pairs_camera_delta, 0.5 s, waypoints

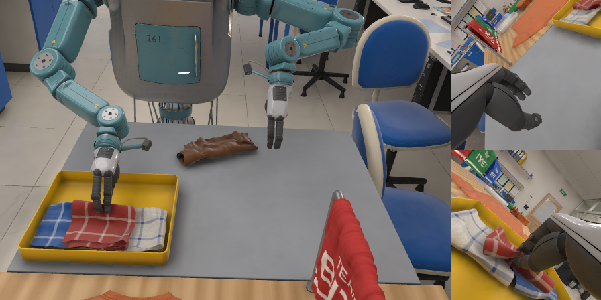R -268 128 924, -4 100 -1, 2 -1 -100, 0, tips 13 33 125, 21 48 125, 4 49 126. L 118 -30 1071, -5 84 54, 1 -54 84, 40, tips 15 -19 124, 21 -74 126, 4 -74 126. Base. Camera 685, 5 -83 -56

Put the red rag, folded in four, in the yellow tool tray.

R: position x=+0 y=-4 z=+11 rotation rx=-1.7 ry=-0.3 rz=+0.2 thumb thumb_x=+3 thumb_y=+21 thumb_z=-7 index index_x=-1 index_y=-12 index_z=-4 middle middle_x=+1 middle_y=-6 middle_z=-3 | L: position x=+0 y=+0 z=+0 rotation rx=-0.5 ry=+0.6 rz=+0.2 grip=-1 thumb thumb_x=+0 thumb_y=+1 thumb_z=+0 index index_x=+0 index_y=+0 index_z=-1 middle middle_x=+0 middle_y=+0 middle_z=+0 | base forward=+0 left=+0 turn_left=+0.0
